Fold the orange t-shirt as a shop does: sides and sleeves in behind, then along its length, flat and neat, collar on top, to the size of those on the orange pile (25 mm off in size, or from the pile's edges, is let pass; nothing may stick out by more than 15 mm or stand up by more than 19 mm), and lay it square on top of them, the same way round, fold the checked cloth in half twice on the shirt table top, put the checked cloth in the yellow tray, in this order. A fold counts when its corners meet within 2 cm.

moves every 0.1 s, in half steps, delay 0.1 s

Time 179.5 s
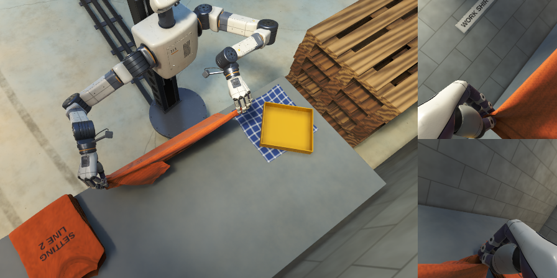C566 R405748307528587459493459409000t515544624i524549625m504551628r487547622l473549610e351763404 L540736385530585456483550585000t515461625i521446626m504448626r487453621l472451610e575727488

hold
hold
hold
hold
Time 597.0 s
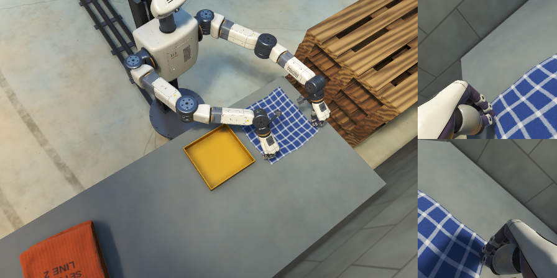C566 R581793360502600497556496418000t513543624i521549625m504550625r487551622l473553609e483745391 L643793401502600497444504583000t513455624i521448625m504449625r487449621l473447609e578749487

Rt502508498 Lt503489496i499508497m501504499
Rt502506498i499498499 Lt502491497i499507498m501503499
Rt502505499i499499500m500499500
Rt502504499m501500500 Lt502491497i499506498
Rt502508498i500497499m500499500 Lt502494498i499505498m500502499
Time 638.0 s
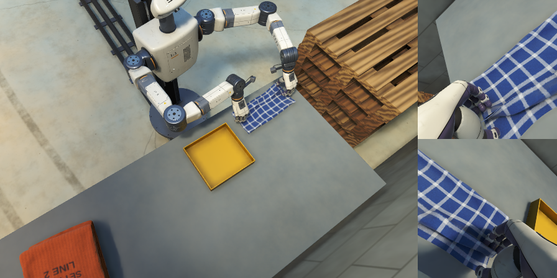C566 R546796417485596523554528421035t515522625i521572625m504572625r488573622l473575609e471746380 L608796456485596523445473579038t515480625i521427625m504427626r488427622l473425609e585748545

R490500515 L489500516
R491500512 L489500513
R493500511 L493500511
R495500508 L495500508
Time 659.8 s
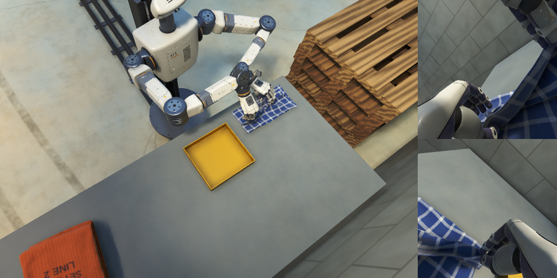C566 R558780405499600501557501418000t514541625i522553626m503552625r488547622l473549610e473735382 L585795433543585469431553549031t515476624i521430625m504430625r488429622l473428609e585763535

L518500510
L519500512
L519500512502500499500e500488519
L517502513e499490517
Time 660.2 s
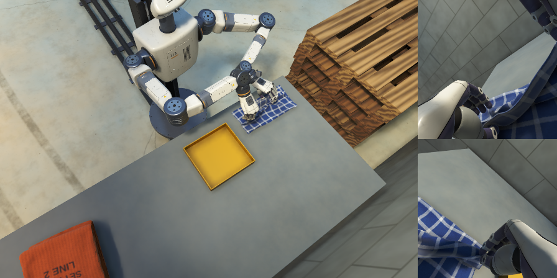C566 R558780405499600501557501418000t514541625i522553626m503552625r488547622l473549610e473735382 L589796436543585469431553549031t515476624i521430625m504430625r488429622l473428609e584762539

L518500510e499490517
L519500512
L519498512
L517500513
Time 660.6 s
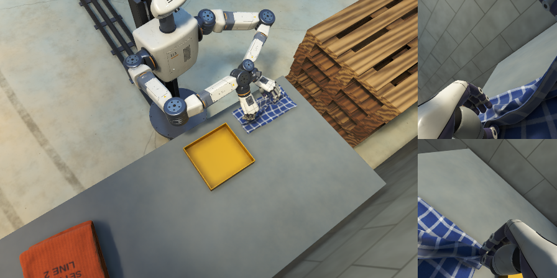C566 R558780405499600501557501418000t514541625i522553626m503552625r488547622l473549610e473735382 L593796438544585469431553549031t515476624i521430625m504430625r488429622l473428609e584760543

L518500510
L515500510
L514500508
L509500507
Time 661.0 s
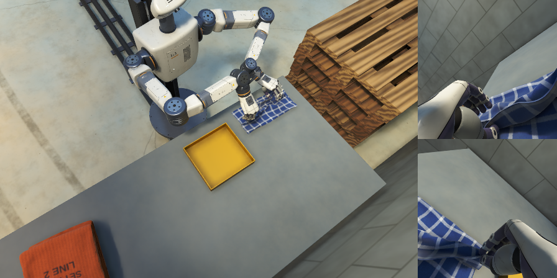C566 R558780405499600501557501418000t514541625i522553626m503552625r488547622l473549610e473735382 L596796440543585469431553549031t515476624i521430625m504430625r488429622l473428609e583759547

L506500503
hold
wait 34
L501500502
L505500504
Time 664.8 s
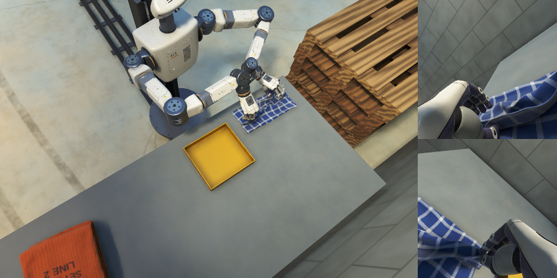C566 R558780405499600501557501418000t514541625i522553626m503552625r488547622l473549610e473735382 L597796441544585469431553549031t515476624i521430625m504430625r488429622l473428609e583758548

L508500505500502500500
L510500506500504500500
L512500509498504501500
L515500510498504501500
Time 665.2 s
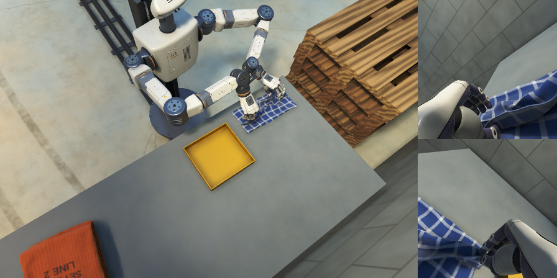C566 R558780405499600501557501418000t514541625i522553626m503552625r488547622l473549610e473735382 L598796442543585469432553550031t515476624i521430625m504430625r488429622l473428609e582758550

L517500509501506502500
L517500509501506502500
L515500510501506502500
L515500510501506502500
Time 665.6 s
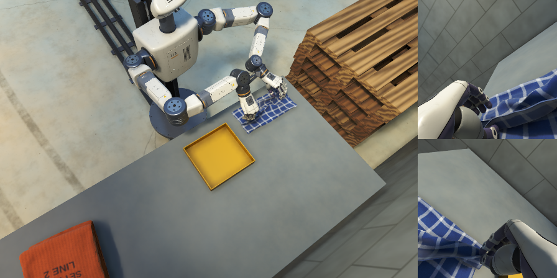C566 R558780405499600501557501418000t514541625i522553626m503552625r488547622l473549610e473735382 L602796443541585467433552553031t515476624i521430625m504430625r488429622l473428609e581757554

L517500509501508502500
L518500510501508502500
L517500509501508502500
L516500507502508503500
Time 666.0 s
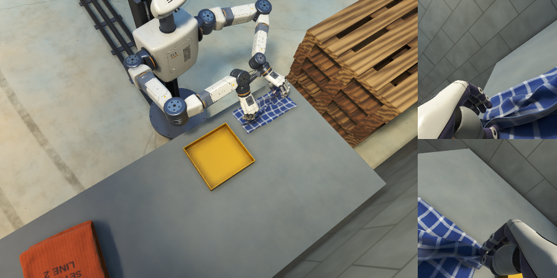C566 R558780405499600501557501418000t514541625i522553626m503552625r488547622l473549610e473735382 L605796445538586466435551556031t515476624i521430625m504430625r488429622l473428609e580755558

L516500507502508503500
L513500506501508502500
L509500504501506502500
L506500503501504502500
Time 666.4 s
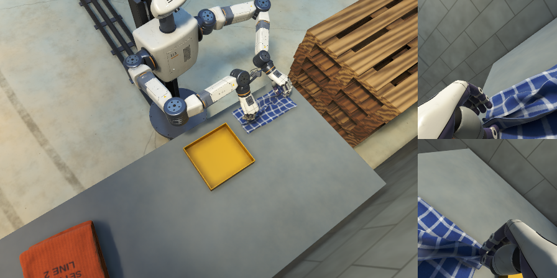C566 R558780405499600501557501418000t514541625i522553626m503552625r488547622l473549610e473735382 L608796447535587465438549561031t515476624i521430625m504430625r488429622l473428609e578754561

hold
hold
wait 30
Lt500496500i500504500m500504500r500505500l500505500
hold
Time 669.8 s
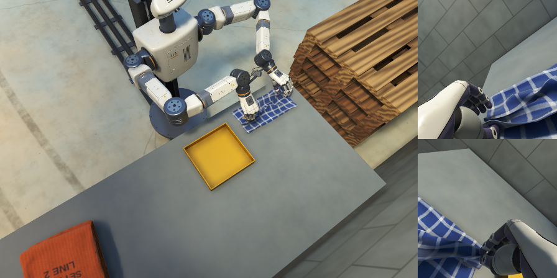C566 R558780405499600501557501418000t514541625i522553626m503552625r488547622l473549610e473735382 L608796447534587465438549562031t515476624i521430625m504430625r488429622l473428609e578753562

L500502500t500496500i500504500m500504500r500505500
Lt500496500i500504500m500505500r500506500l500505500
Li500504500r500505500l500505500
Lt500497500i500504500m500505500r500506500l500505500
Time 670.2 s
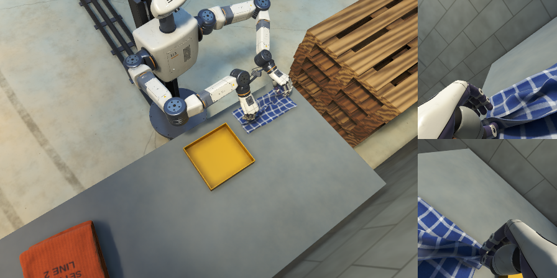C566 R558780405499600501557501418000t514541625i522553626m503552625r488547622l473549610e473735382 L608796447534587465438549562021t515471624i521435625m504435625r488435622l473433609e578753562

Lt500497500i500504500m500505500r500506500l500505500
Lt500497500i500504500m500505500r500505500l499505500
Lt500496500i500504500m500505500r500506500l499505500
Lt500496500i500505500m500505500r500506500l500506500
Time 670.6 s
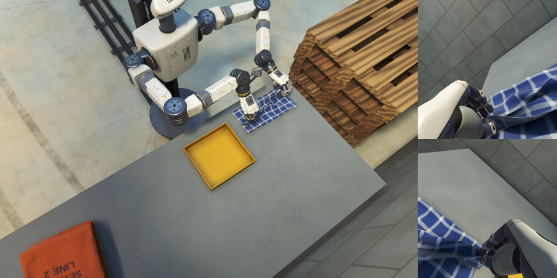C566 R558780405499600501557501418000t514541625i522553626m503552625r488547622l473549610e473735382 L608796447534587465438549562012t515468624i521440625m504441625r488443622l473440609e578753562

L498500501t500496500i500505500m500505500r500506500l500506500
Lt500496500i500505500m500505500r500506500l500506500
L499502503t499496500i500505500m500505500r500505499l500506500
L498502504t499496500i500505500m500505500
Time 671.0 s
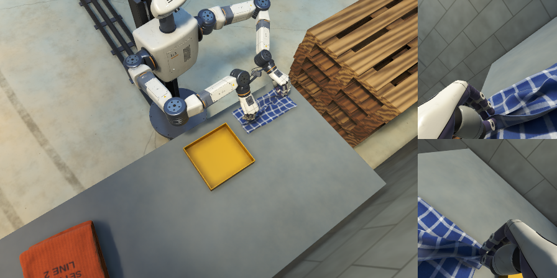C566 R558780405499600501557501418000t514541625i522553626m503552625r488547622l473549610e473735382 L608796447534587465438549562002t516463624i521445625m504447625r488449622l472447610e578753562

L498502504t500495500i500506499m500505500
L498502504t500493499i500506498
L498504504t500494499i500504499m501502499
L498504504t500488496i499507497m501505497
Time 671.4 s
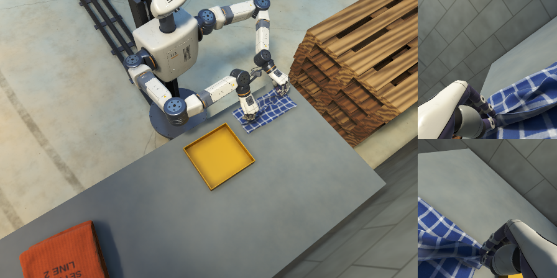C566 R558780405499600501557501418000t514541625i522553626m503552625r488547622l473549610e473735382 L608796448534587465438549562000t515463626i521448626m503450627r488453621l472451610e578753563

L498502504t501482493i499511496m501507496
L498502504t502478492i499513495
L498502504
Li498513495
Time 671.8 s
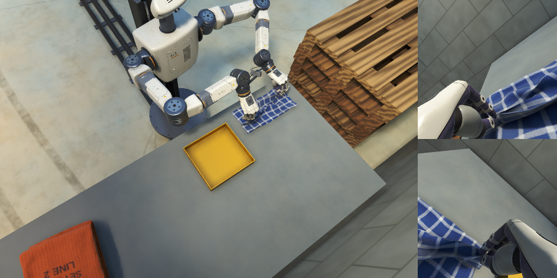C566 R558780405499600501557501418000t514541625i522553626m503552625r488547622l473549610e473735382 L607797449534587465438549562000t516463625i522448626m504451626r488453621l472451610e577753564

hold
Lm501507497
hold
Lm501507497
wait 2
R500498500 L500498500503500501500t501478492
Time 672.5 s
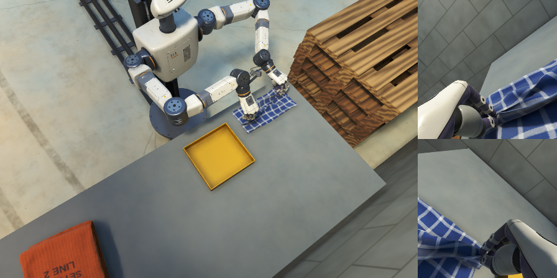C566 R558780405499600501557501418000t514541625i522553626m503552625r488547622l473549610e473735382 L607797449534587465438549562000t516462625i522449626m504452626r488453621l472451610e577753564

L500494500503502501500
R499496498499500498500 L502488499504504502500
R499496498 L503484498504504502500
R499494498496500498500 L505478497505504504500
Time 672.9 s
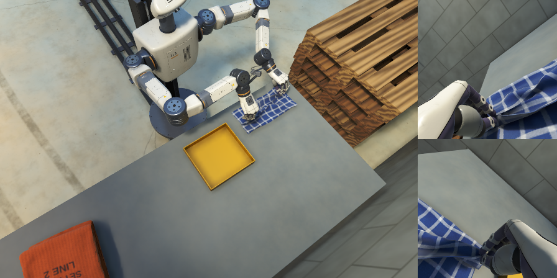C566 R558780405500600500557500418000t514541625i522553626m503552625r488547622l473549610e472735382 L607796449532589466439547564000t516462625i522448626m504452626r488453621l472451610e577753564

R501494497496500498500 L507476496506504506500
R500494496495500496500 L510476497508506505500
R500494496495500496500 L509476495508506505500
R498494497495500496500 L508476493508506505500
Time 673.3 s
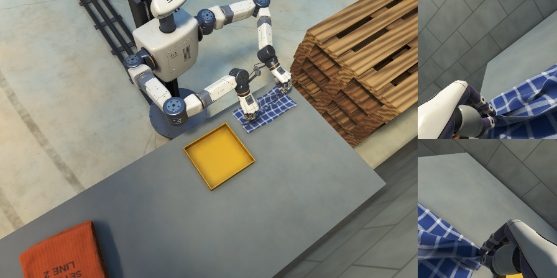C566 R558779405502600498557497418000t514541625i522553626m503552625r488547622l473549610e472735382 L609791448528591469440542568000t516462625i522449626m504452626r488453621l472451610e578751563

R499492498496500498500 L509476492506506506500
R501492497496500498500 L512476493506506506500
R501494497494500497500 L512478493509506507500
R500494496494500497500 L511478491509506507500
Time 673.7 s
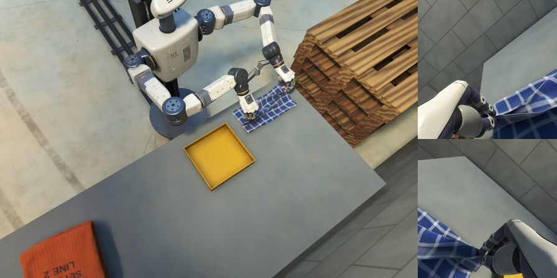C566 R558777404504600495557493418000t514541625i522553626m503552625r488547622l473549610e471734381 L610786447523593472441536572000t516462625i522449626m504452626r488453621l472451610e578749562

R500492496495500496500 L511476491508506505500e510484485
R500492496495500496500 L511478491506506506500
R501494497495500496500 L511478491505504504500
R501494497495500496500 L512480488505504504500
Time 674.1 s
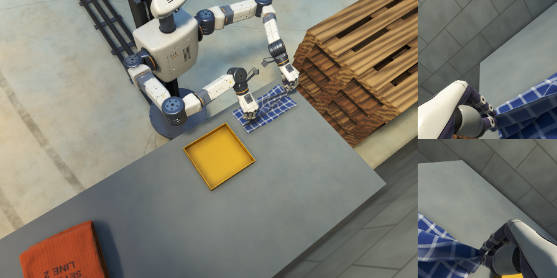C566 R558776403507599490556488418000t514541625i522553626m503552625r488547622l473549610e471733381 L612782445518595476443530576000t516462625i522449626m504452626r488453621l472451610e580747559

R502492496496500498500 L511478487506504503500
R501492495495500499500 L509478488506502503500
R501492495495500499500 L509480488505502504500
R501494497495500496500 L510480489504502502500
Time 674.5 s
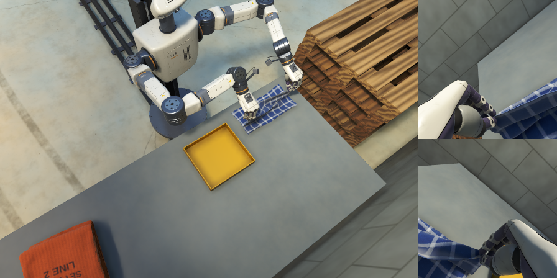C566 R558774402509599487556484419000t514541625i522553626m503552625r488547622l473549610e471732381 L614778443515597480444525579000t516462625i522449626m504452626r488453621l472451610e582745555

R501492497495500496500 L509478488504502502500
R502494496 L507482489504502502500
R501494495496500498500 L508484490504502502500
L506490494i498513495
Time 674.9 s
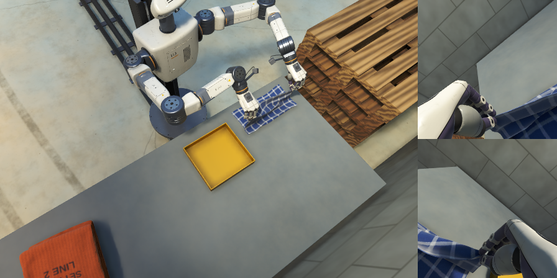C566 R559773401511598484556481419000t514541625i522553626m503552625r488547622l473549610e471731381 L616774441513598482445522580000t516462625i522449626m504453626r488453621l472451610e583744551

R501496497 L504492495501500502500
R500498500
hold
hold
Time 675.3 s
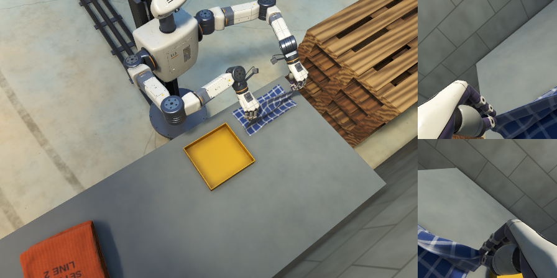C566 R559772401512598484556480419000t514541625i522553626m503552625r488547622l473549610e470731381 L617772440512598483445521581000t516462626i522449626m504453626r488453621l472451610e583743549

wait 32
R499500503 L498500504
R496502505e501494502 L497500506
R494502510499500498500e501494502 L493502511
R491502512e501496502 L490502515
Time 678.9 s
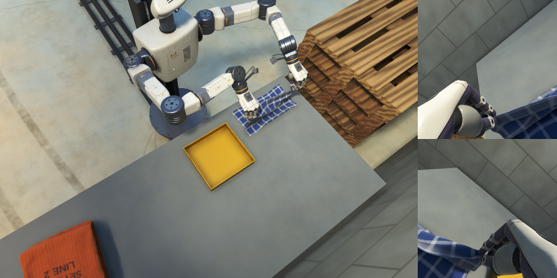C566 R559772401511598484556480419000t514541625i522553626m503552625r488547622l473549610e470731381 L616773441512598483445521581000t516462626i522449626m504453626r488453621l472451610e583743550

R487504517 L488504519
R485506518 L487506522
R486508520 L487508522
R488510519498500501500 L485508523
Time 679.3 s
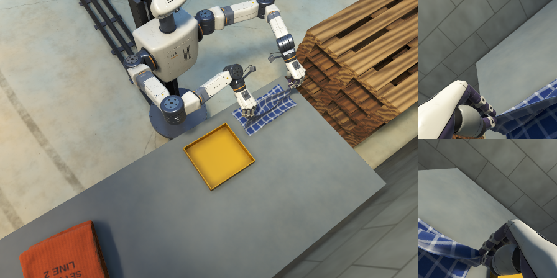C566 R556773404512598483556479420000t514541625i522553626m503552625r488547622l473549610e470731381 L614773444512598483445521581000t516462626i522449626m504453626r488453621l472451610e582744553

R489512521 L486510520
R488514519 L487512522
R487516517 L486516520
R487516517 L489518521
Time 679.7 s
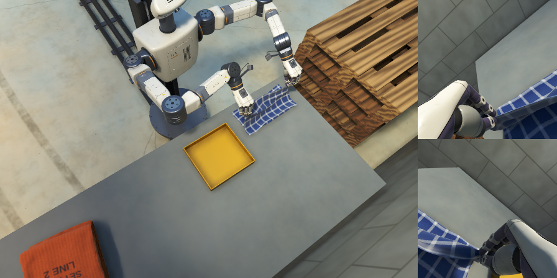C566 R554776408512598482556479420000t514541625i522553626m503552625r488547622l473549610e471732382 L611775448512598483445521581000t516462626i522449626m504453626r488453621l472451610e580744558

R489518516 L488518519
R489520516 L490518518
R488520514 L489520516
R489520513e504504502 L491520517
